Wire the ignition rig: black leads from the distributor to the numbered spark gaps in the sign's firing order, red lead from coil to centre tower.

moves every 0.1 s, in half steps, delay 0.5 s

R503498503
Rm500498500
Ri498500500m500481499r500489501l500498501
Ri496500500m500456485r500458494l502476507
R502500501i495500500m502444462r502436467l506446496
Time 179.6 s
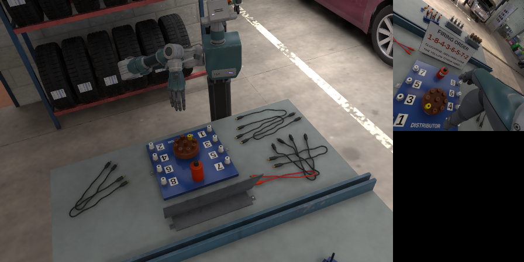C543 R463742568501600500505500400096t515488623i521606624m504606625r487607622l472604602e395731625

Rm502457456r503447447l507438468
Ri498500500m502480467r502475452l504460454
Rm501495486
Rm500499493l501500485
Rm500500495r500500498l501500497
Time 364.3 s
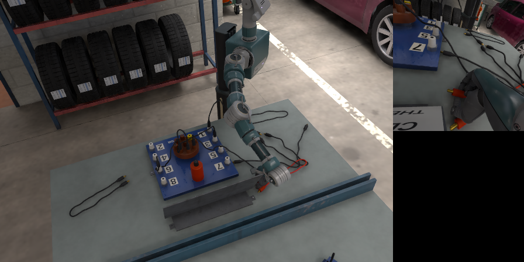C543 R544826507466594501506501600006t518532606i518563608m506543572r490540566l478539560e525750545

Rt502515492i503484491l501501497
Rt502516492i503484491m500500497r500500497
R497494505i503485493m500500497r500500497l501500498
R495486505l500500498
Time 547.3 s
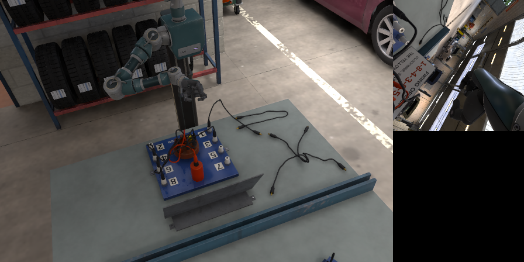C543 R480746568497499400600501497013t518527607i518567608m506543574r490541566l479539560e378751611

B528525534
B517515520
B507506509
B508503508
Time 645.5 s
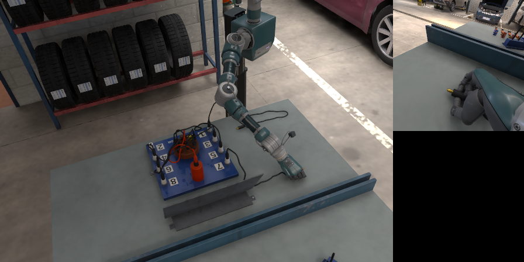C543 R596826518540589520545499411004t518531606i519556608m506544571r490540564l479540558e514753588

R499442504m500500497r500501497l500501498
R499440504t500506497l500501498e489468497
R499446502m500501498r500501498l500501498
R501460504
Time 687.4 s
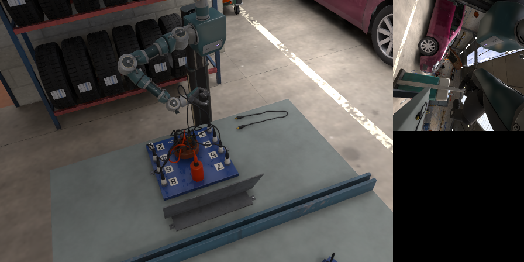C543 R495799639594530486523471593014t517527606i517567608m506544574r490540566l478540559e387739650

R529498509491486539500
R526498506491488539500
R527498501491488539500
R527498499491490539500
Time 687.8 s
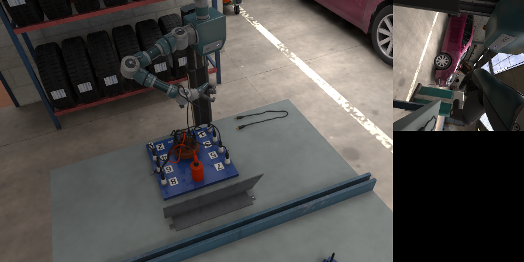C543 R504799645587550495515483597014t517527606i517567608m506544574r490540566l478540559e391740644

R526500497491490539500
R526500496493490539500
R527502491493490539500e585458454
R526502489493490539500
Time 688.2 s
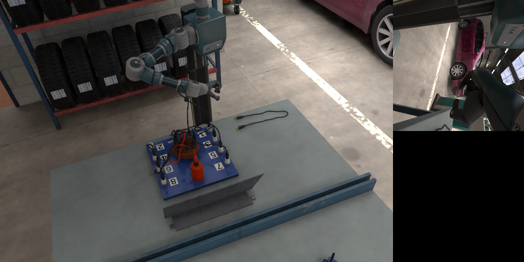C543 R509800646571571500509491599014t517527606i517567608m506544574r490540566l478540559e400737635

R528504487491490539500
R527506485493490539500
R528506480493490539500
R529506476493490539500
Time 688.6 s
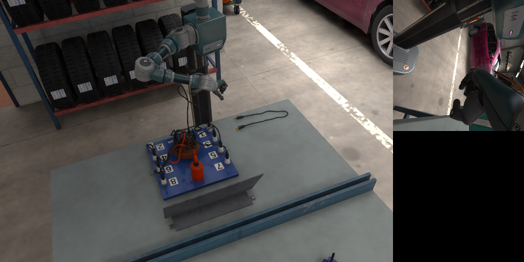C543 R514800645549587500503498600014t517527606i517567608m506544574r490540566l478540559e414732624

R530508474493490539500
R532510471493490539500
R533514469493490539500
R532518465493490539500
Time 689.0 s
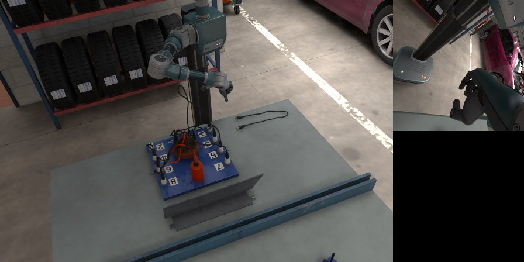C543 R518802641524597499496502600014t517527606i517567608m506544574r490540566l478540559e434725617

R532520463493490539500
R531526461493490539500
R533530461493490539500
R530538463494492534500e594564530
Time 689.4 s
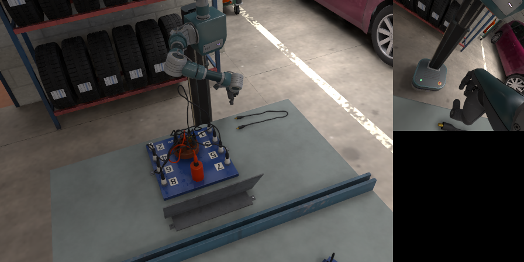C543 R523804636498600496488504599014t517527606i517567608m506544574r490540566l478540559e455722614

R525540469496492526500
R513542480498496515500
R508536490497498505500
R501524498
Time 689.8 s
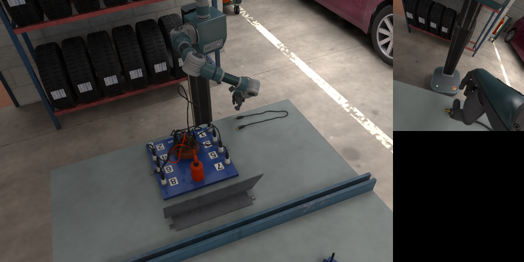C543 R529808627471595492480502598014t517527606i517567608m506544574r490540566l478540559e478725617

hold
hold
hold
R505504511
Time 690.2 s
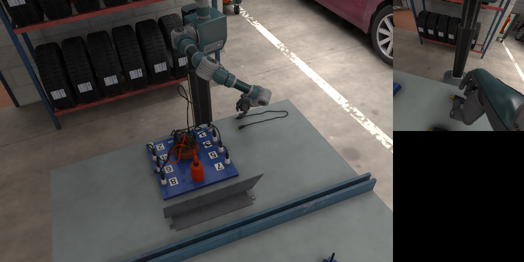C543 R533816622457590489476500597014t517527606i517567608m506544574r490540566l478540559e493737622

R508510516501500498500
R509516518503500497500
R505520511503500497500
R502524508
R501528504
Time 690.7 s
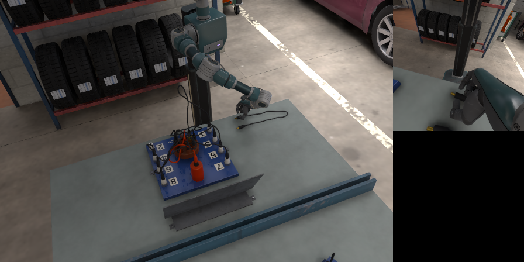C543 R533818621457590488476501597014t517527606i517567608m506544574r490540566l478540559e495739623

R500524502
R500518502
hold
hold
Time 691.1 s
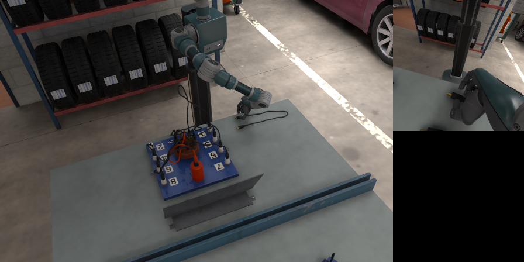C543 R534821623459590490476500597014t517527606i517567608m506544574r490540566l478540559e495741624

Rt500503500i500497500
Rt500505500i500495500
hold
Ri501495500
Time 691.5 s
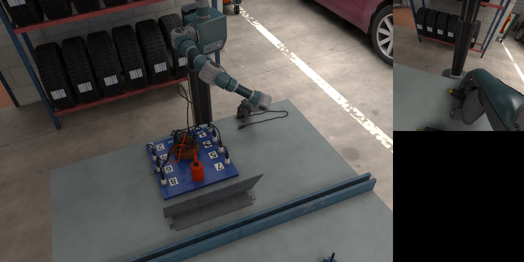C543 R534826624459591490476500597014t517527606i517567608m506544573r490540566l478540559e496744625

Rt500499500i501495500
Rt500497500i501495500
Ri501495500
Rt500502499i500497499
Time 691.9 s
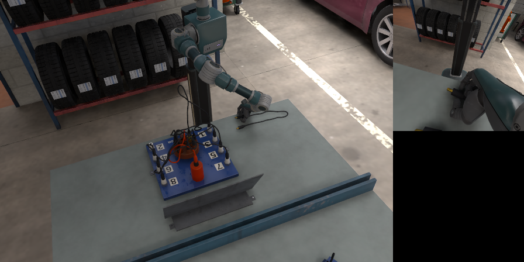C543 R534826624459591490476500597011t517529606i517565608m506544572r490540566l478540559e497744625

Rt501510496i501492495m500500499r500501498l501500498
Rt501517493i502487491m500500497r500500497
Rt502517492i503486490l501500497
R499494502t502517492i503484491m500500497r500500497
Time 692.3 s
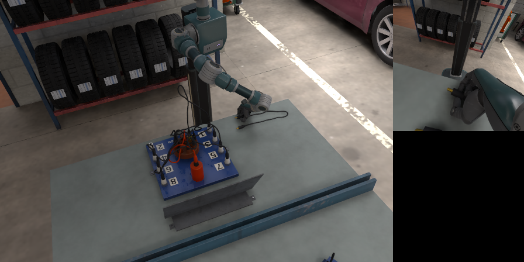C543 R534826624459591490476500597007t518529606i518560608m506544572r490540566l478540559e497744625

R499486504m500500497r500500497l500500498
R499474502m500500497r500500497l500500498
R499464502m500500497r500500497l500500498
R499450502
